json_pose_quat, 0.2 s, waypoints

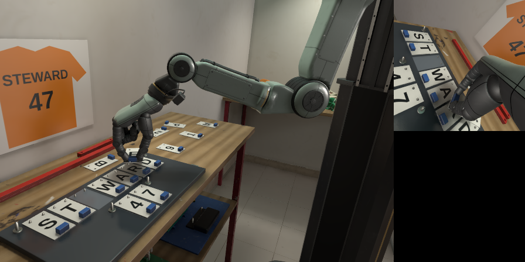R 603 -118 75, -1 -1 -100, 98 -21 0, 7, tips 20 39 148, 21 75 150, 9 54 76, -13 51 68. Base. Camera 689 551 381, -35 -88 -33, -94 35 6
{"arm": {"position": [0.603, -0.118, 0.075], "rotation": [0.003, 0.779, 0.627, -0.007], "gripper": 0.007, "thumb": [0.020, 0.039, 0.148], "index": [0.021, 0.075, 0.150], "middle": [0.009, 0.054, 0.076], "ring": [-0.013, 0.051, 0.068]}, "base": [0.000, 0.000, 0.000]}

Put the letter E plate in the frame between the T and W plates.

{"arm": {"position": [0.648, -0.056, 0.075], "rotation": [0.000, 0.587, 0.809, -0.002], "gripper": 0.000, "thumb": [0.020, 0.051, 0.145], "index": [0.023, 0.064, 0.146], "middle": [0.009, 0.053, 0.076]}}
